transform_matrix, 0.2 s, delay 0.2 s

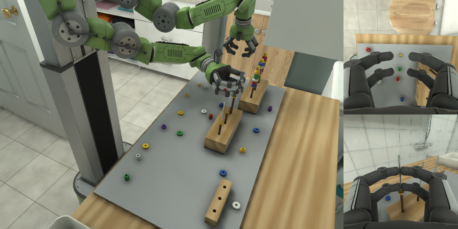R 579 30 170, 83 -56 -2, -56 -83 0, 0, tips 18 -9 130, 18 6 130, -18 7 130, -18 -7 130. L 499 334 149, 0 29 -96, 100 0 0, 26, tips 18 21 131, 18 -21 131, -18 -21 131, -18 21 131. Base. Camera 713 -689 649, -36 68 -64, 88 47 0
right matrix: 0.019 -0.558 0.830 0.579 -0.013 -0.830 -0.558 0.030 1.000 0.000 -0.023 0.170; gripper: 0.000; thumb: 0.018 -0.009 0.130; index: 0.018 0.006 0.130; middle: -0.018 0.007 0.130; ring: -0.018 -0.007 0.130
left matrix: 0.002 1.000 0.004 0.499 0.957 -0.003 0.292 0.334 0.292 0.004 -0.957 0.149; gripper: 0.026; thumb: 0.018 0.021 0.131; index: 0.018 -0.021 0.131; middle: -0.018 -0.021 0.131; ring: -0.018 0.021 0.131
base: 0.000 0.000 0.000

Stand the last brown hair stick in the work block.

right matrix: 0.019 -0.558 0.830 0.579 -0.014 -0.830 -0.558 0.030 1.000 -0.001 -0.024 0.160; thumb: 0.018 -0.005 0.127; index: 0.018 0.000 0.126; middle: -0.018 0.001 0.127; ring: -0.018 -0.001 0.126
left matrix: 0.002 1.000 0.004 0.499 0.956 -0.003 0.292 0.334 0.292 0.004 -0.956 0.149
